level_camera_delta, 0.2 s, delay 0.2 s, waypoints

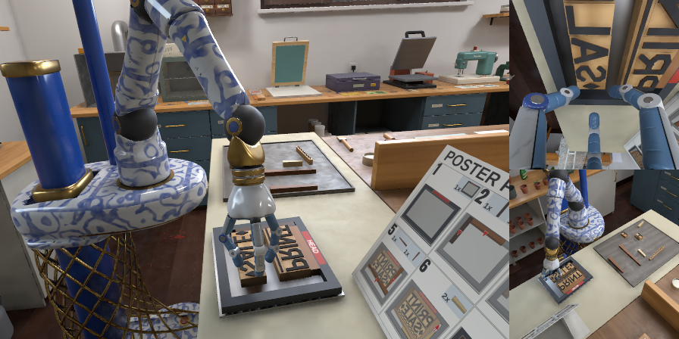R -14 389 488, 4 96 -26, 94 -12 -31, 50, tips 0 -33 146, 29 17 147, -28 16 147. Base. Camera 452, -2 39 92, 100 4 0

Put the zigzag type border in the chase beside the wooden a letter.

R526490591504491502483t500509500i492495500m508495500 B500500500
